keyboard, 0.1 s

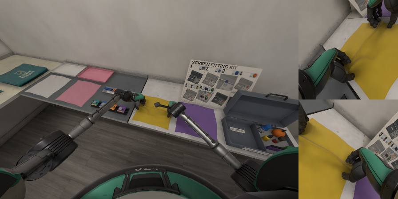R 139 589 378, -5 100 2, 27 -1 96, 37, tips 15 17 124, 21 68 125, 4 71 125, -12 69 122, -28 71 109. L -60 589 435, 5 100 -3, -65 1 -76, 38, tips 15 -16 124, 21 -67 126, 4 -71 125, -13 -69 122, -28 -70 109. Base. Camera 605, 0 77 64, 100 0 0

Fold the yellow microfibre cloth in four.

R> x9 thumb 0 2 0 index 0 -2 0 middle 0 -1 -1 ring 0 -2 0 little 0 -2 0 L> x10 index 0 3 0 middle 0 1 0 ring 0 2 0 little 0 2 0
